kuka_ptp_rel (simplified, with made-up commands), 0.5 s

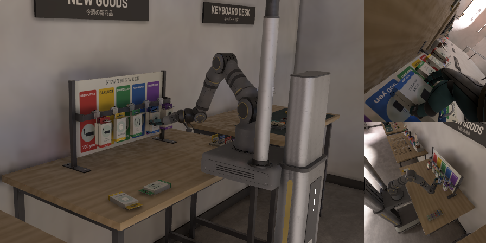R joints 24 45 0 107 -69 -69 -57, 595 -47 153, 98 1 -19, -1 100 0, 53, tips 13 6 105, 18 71 105, 4 72 105. Torso joints 575. Base. Camera -687 1516 622, 57 -79 -22, -81 -59 3

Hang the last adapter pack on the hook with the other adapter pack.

GRIP(67.1)
SET_thumb({thumb_x -0.2, thumb_y -11.4, thumb_z 0.0})
SET_index({index_x 0.1, index_y 10.5, index_z 0.0})
SET_middle({middle_x 0.0, middle_y 9.3, middle_z 0.2})
